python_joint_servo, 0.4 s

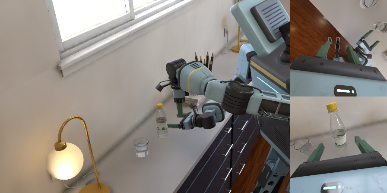R joints 18 44 -42 120 142 96 88, 423 -385 132, 68 -68 -26, -71 -71 2, 99. L joints 115 -14 -90 54 -76 96 -123, 460 -128 353, 0 1 -100, -20 -98 -1, 55. Torso joints 504. Camera 777 1030 1079, -13 -87 -47, -97 20 -11
right.servo_j([0.317, 0.761, -0.736, 2.097, 2.470, 1.673, 1.532])
right.gripper.move(0.099)
left.servo_j([2.014, -0.238, -1.577, 0.951, -1.332, 1.667, -2.149])
left.gripper.move(0.055)
torso.move(0.504)

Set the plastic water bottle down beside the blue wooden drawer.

finish()
